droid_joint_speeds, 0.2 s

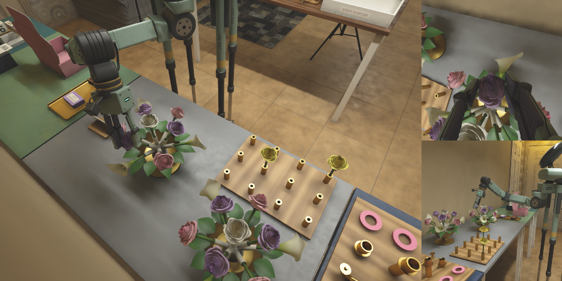R joints 43 89 -62 100 -95 96 56, 789 79 207, 32 22 -92, 2 -97 -22, 45. Torso joints 577. Base. Camera 1110 440 737, -58 -21 -79, -31 95 -3

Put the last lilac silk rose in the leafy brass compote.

[0.05, -0.07, -0.06, 0.16, -0.05, -0.04, 0.08, 0.64, 0.000, 0.000, 0.000, 0.00]
